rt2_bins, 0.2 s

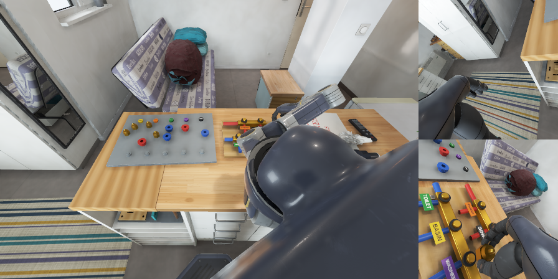R 245 -678 1040, -1 0 -100, 99 -16 0, 23, tips 15 27 124, 23 64 125, 6 65 125, -10 42 56, -22 42 51. L 422 329 1065, 0 0 -100, -100 0 0, 96, tips 15 12 123, 21 -106 124, 4 -106 125, -13 -107 122, -28 -104 102. Base. Head -45 48. Camera 88 -57 1551, 47 -47 -74, -71 -71 0

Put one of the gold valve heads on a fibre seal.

0 128 129 122 128 128 128 234 128 128 128 128 128 128 128 128 128 128 128 128 128 128 128 128 128 128 128 128 128 0 128 128 128 128 128 128 128 128 128 128 128 128 128 128 128 128 128 128 128 128
